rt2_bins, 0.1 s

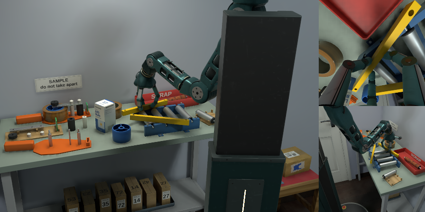R 392 362 74, -1 3 -100, -77 -64 -1, 37, tips 0 -7 152, 32 18 152, -32 18 153. Base. Camera -1199 275 743, 92 1 -39, 2 -100 1

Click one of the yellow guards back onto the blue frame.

0 128 127 132 128 128 124 217 128 128 128 128 128 128 128 128 128 128 128 128
